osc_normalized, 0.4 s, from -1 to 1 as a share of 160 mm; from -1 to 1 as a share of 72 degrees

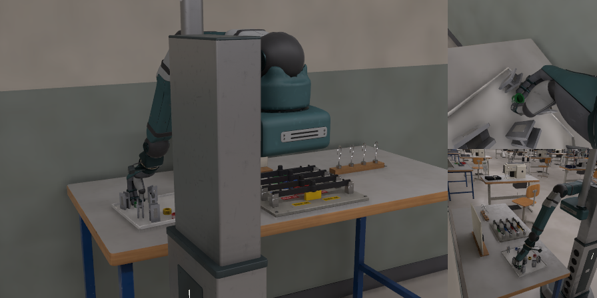R -67 638 19, 0 0 -100, -17 98 0, 22, tips 15 25 124, 22 63 125, 4 62 125. Base. Camera -577 -1001 593, 44 87 -23, 89 -45 -1

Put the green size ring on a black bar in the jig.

[0.000, 0.001, 0.058, 0.000, 0.000, 0.000, 0.91, 0.005, 0.077, -0.017, -0.005, -0.024, -0.011, -0.001, -0.007, -0.005, 0.000, 0.000, 0.000]
